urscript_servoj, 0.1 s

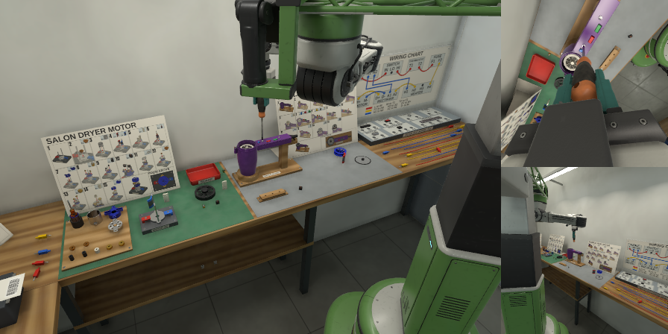R joints 110 84 -83 133 90 -99 121, 578 -328 336, 0 0 -100, -99 14 0, 33. Torso joints 524. Base. Camera 268 768 793, 26 -79 -55, -96 -29 -3
servoj([1.9205, 1.4667, -1.4562, 2.3250, 1.5722, -1.7252, 2.1101])
rq_move(166)
set_torso([0.524])
set_base([0.000, 0.000, 0.0000])

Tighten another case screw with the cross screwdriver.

servoj([1.9324, 1.5014, -1.4761, 2.3281, 1.5847, -1.6868, 1.5815])
rq_move(190)
